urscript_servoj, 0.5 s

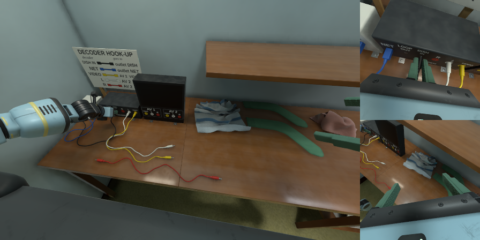R joints 38 69 20 140 -94 80 -6, 406 -308 365, 69 40 -60, 68 -65 34, 110. L joints 99 64 -103 83 -129 27 49, 632 474 65, 71 2 -70, 3 -100 0, 11. Torso joints 449. Base. Head 9 47. Camera 166 12 563, 68 10 -73, 15 -99 0
servoj([0.6630, 1.2051, 0.3529, 2.4455, -1.6337, 1.3887, -0.0984]) # right
rq_move(0) # right
servoj([1.7196, 1.1226, -1.7916, 1.4552, -2.2534, 0.4681, 0.8579]) # left
rq_move(229) # left
set_torso([0.449])
set_base([0.000, 0.000, 0.0000])
set_head([0.1510, 0.8186])

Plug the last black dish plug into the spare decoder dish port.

servoj([0.6720, 1.2129, 0.3335, 2.4395, -1.6369, 1.3786, -0.0975]) # right
servoj([1.7253, 1.0718, -1.7967, 1.3757, -2.1942, 0.4481, 0.8052]) # left
rq_move(255) # left
set_base([0.000, 0.000, 0.0002])
